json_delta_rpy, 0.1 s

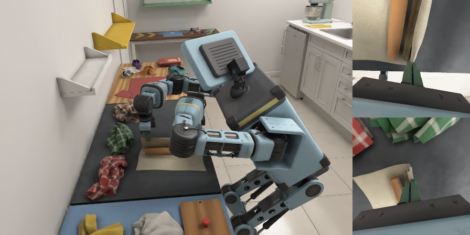R 565 -74 868, -1 -16 -99, -9 -98 16, 2. L 334 -59 869, -1 -14 -99, -9 -99 14, 2. Base. Camera 476 1124 1600, -4 -88 -46, -100 7 -4

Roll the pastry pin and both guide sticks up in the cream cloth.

{"right": {"position": {"x": 0.4, "y": 4.6, "z": 0.5}, "rotation": {"roll": -1.0, "pitch": 0.2, "yaw": 0.1}, "grip": 0.00}, "left": {"position": {"x": 0.4, "y": 4.4, "z": 0.9}, "rotation": {"roll": -1.1, "pitch": 0.1, "yaw": 0.1}, "grip": 0.03}}
